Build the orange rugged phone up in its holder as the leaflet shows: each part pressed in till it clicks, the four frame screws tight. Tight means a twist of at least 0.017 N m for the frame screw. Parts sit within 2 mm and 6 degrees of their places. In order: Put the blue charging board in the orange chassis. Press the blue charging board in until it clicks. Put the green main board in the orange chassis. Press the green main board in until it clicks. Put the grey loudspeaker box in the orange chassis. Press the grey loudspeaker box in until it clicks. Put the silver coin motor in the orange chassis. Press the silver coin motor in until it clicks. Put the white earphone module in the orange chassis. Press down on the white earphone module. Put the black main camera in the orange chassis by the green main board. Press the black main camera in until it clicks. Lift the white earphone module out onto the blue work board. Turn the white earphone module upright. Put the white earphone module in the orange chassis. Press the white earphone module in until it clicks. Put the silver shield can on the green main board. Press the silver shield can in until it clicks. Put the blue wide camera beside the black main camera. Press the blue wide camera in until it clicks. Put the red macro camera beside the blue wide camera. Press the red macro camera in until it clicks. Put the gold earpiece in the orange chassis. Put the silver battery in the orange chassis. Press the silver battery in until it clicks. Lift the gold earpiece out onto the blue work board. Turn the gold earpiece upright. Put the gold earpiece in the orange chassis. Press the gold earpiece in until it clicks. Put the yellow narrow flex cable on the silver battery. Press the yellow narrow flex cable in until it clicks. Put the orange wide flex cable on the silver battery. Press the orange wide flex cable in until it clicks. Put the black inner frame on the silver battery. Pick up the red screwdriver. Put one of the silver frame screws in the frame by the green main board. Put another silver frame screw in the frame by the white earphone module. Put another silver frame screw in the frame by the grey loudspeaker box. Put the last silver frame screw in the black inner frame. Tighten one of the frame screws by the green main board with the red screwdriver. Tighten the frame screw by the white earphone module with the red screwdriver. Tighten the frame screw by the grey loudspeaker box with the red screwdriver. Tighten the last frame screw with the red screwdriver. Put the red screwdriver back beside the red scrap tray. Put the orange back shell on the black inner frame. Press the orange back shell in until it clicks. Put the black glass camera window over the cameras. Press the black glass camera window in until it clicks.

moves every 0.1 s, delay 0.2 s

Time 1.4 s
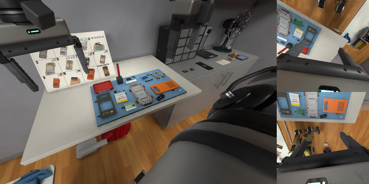C543 R537533335500600500576500565110e598492298 L452541306500600500424500435110e413501247 E460543

hold
B500500497
B500500488
B499500476
R501500500 B498500465
L501500500 B498500455
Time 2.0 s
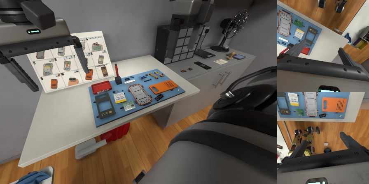C543 R537533335500600500576500565110e597492299 L452541306500600500424500435110e413501246 E460543

R501500500 B498500445
R501500500 L501500501 B498500437
B498500431
B497500427
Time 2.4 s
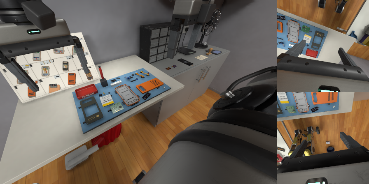C543 R537533335500600500576500565110e596492300 L452541306500600500424500435110e413501244 E460543

B497500424
B497501424
B497501425
B497500428
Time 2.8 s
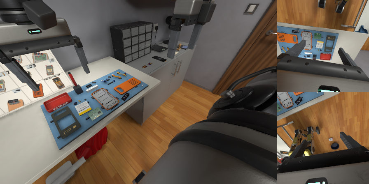C543 R538533335500600500576500565110e596492301 L452541306500600500424500435110e413501244 E460543

B498500432
B498500439
B498500448
B498500457
